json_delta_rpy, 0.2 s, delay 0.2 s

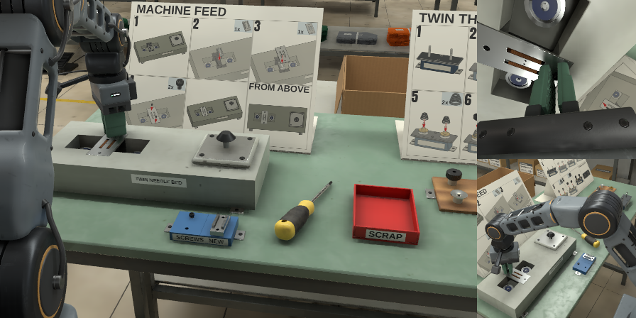R 576 70 75, 0 0 -100, 83 56 0, 8. Base. Camera -324 -314 516, 87 13 -48, 15 -99 -1

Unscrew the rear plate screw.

{"arm": {"position": {"x": 0.2, "y": 0.4, "z": -0.1}, "rotation": {"roll": -0.1, "pitch": 0.1, "yaw": -25.2}, "grip": 0.24}}
